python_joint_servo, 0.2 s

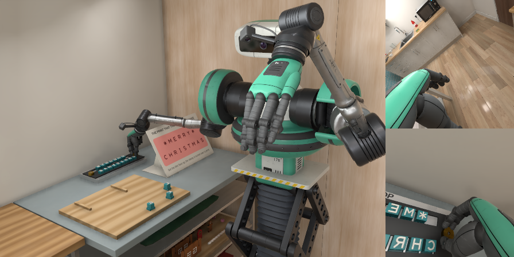R joints -46 26 81 79 27 -64 42, -105 -799 40, 1 0 -100, -34 -94 0, 15, tips 15 30 124, 23 58 125, 6 63 126, -10 41 58, -21 40 52. L joints 90 30 -31 77 46 -113 21, 562 247 495, 0 0 -100, -100 0 0, 96, tips 15 12 123, 21 -106 124, 4 -106 125, -13 -107 122, -28 -104 102. Torso joints 345. Base. Camera 1192 578 728, -75 -59 -29, -61 79 -3
right.servo_j([-0.794, 0.451, 1.408, 1.387, 0.478, -1.119, 0.738])
right.gripper.move(0.015)
right.move_thumb(0.015, 0.030, 0.124)
right.move_index(0.023, 0.058, 0.125)
right.move_middle(0.006, 0.063, 0.126)
right.move_ring(-0.010, 0.041, 0.058)
right.move_little(-0.021, 0.040, 0.052)
left.servo_j([1.577, 0.517, -0.533, 1.350, 0.802, -1.964, 0.360])
left.gripper.move(0.096)
left.move_thumb(0.015, 0.012, 0.123)
left.move_index(0.021, -0.106, 0.124)
left.move_middle(0.004, -0.106, 0.125)
left.move_ring(-0.013, -0.107, 0.122)
left.move_little(-0.028, -0.104, 0.102)
torso.move(0.345)
base.move(0.000, 0.000, 0.000)

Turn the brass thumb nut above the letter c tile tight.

right.servo_j([-0.704, 0.520, 1.379, 1.346, 0.262, -1.342, 1.091])
right.gripper.move(0.001)
right.move_thumb(0.017, 0.041, 0.121)
right.move_index(0.022, 0.051, 0.123)
right.move_middle(0.006, 0.053, 0.123)
right.move_ring(-0.010, 0.042, 0.057)
left.servo_j([1.576, 0.518, -0.532, 1.350, 0.803, -1.964, 0.359])
